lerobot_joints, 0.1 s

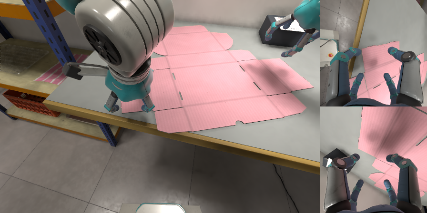R joints 64 60 -82 88 59 -53 -23, 576 -350 887, 44 -6 -90, 20 98 3, 81, tips 0 -49 123, 45 0 123, 0 45 123, -45 0 123. L joints 94 15 -118 105 59 -68 -6, 392 77 842, 41 19 -89, 54 74 41, 81, tips 0 50 124, 45 0 123, 0 -45 124, -45 0 123. Torso joints 506. Base. Head 1 51. Camera 152 2 1094, 63 2 -78, 2 -100 0
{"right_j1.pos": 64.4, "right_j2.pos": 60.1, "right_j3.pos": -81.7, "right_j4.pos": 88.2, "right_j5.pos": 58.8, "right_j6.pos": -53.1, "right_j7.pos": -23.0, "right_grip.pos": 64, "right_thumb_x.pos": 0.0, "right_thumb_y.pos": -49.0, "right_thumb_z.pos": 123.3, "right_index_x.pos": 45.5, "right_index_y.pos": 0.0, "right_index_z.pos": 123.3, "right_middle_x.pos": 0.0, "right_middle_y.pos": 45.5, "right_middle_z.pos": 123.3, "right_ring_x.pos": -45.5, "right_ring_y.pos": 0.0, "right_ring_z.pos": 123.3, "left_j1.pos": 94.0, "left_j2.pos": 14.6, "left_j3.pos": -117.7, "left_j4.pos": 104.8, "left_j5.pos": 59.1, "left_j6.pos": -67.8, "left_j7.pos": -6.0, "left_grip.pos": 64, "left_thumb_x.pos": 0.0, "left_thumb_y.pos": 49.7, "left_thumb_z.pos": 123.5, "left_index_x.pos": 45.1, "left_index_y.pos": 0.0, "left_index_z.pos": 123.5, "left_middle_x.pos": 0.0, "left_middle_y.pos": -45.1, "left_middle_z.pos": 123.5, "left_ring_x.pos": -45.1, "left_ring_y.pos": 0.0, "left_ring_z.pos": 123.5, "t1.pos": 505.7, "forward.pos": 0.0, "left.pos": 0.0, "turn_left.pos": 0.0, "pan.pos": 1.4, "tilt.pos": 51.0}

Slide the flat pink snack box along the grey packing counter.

{"right_j1.pos": 63.4, "right_j2.pos": 54.2, "right_j3.pos": -81.4, "right_j4.pos": 76.2, "right_j5.pos": 55.2, "right_j6.pos": -45.1, "right_j7.pos": -28.8, "right_grip.pos": 63, "right_thumb_x.pos": 0.0, "right_thumb_y.pos": -46.1, "right_thumb_z.pos": 123.3, "right_index_x.pos": 45.7, "right_index_y.pos": 0.0, "right_index_z.pos": 123.4, "right_middle_x.pos": 0.0, "right_middle_y.pos": 45.8, "right_middle_z.pos": 123.4, "right_ring_x.pos": -45.7, "right_ring_y.pos": 0.0, "right_ring_z.pos": 123.4, "left_j1.pos": 90.4, "left_j2.pos": 12.4, "left_j3.pos": -119.4, "left_j4.pos": 101.0, "left_j5.pos": 56.6, "left_j6.pos": -66.9, "left_j7.pos": -5.6, "left_grip.pos": 76, "left_thumb_x.pos": 0.0, "left_thumb_y.pos": 54.5, "left_thumb_z.pos": 123.3, "left_index_x.pos": 55.2, "left_index_y.pos": 0.0, "left_index_z.pos": 123.3, "left_middle_x.pos": 0.0, "left_middle_y.pos": -55.2, "left_middle_z.pos": 123.4, "left_ring_x.pos": -55.2, "left_ring_y.pos": 0.0, "left_ring_z.pos": 123.3, "t1.pos": 505.6, "forward.pos": -0.2, "left.pos": 0.0, "turn_left.pos": 0.0, "pan.pos": 1.4, "tilt.pos": 50.9}
